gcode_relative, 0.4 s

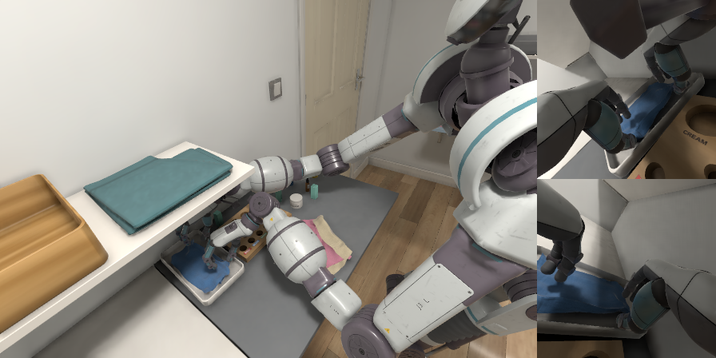R 870 60 50, 21 22 -95, 68 67 31, 38, tips 22 27 153, 30 85 154, 6 85 154. L 728 128 51, 23 21 -95, -71 -63 -31, 36, tips 21 -29 153, 30 -85 155, 5 -85 154. Base. Camera 358 603 755, 27 -78 -57, -96 -27 -9

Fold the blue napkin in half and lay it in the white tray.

T1 G91 G1 X-0.7 Y0.3 Z8.1 A-0.1 B-0.5 C0.0 S37.3
T1 M100 (thumb) 0.2 -0.5 -0.2
T1 M100 (index) 0.0 1.9 0.0
T1 M100 (middle) 0.0 2.4 0.1
T2 G91 G1 X-0.8 Y0.1 Z7.2 A0.0 B0.0 C-0.5 S37.7
T2 M100 (thumb) -0.1 0.7 0.7
T2 M100 (index) 0.0 -1.9 0.0
T2 M100 (middle) 0.0 -1.9 0.0
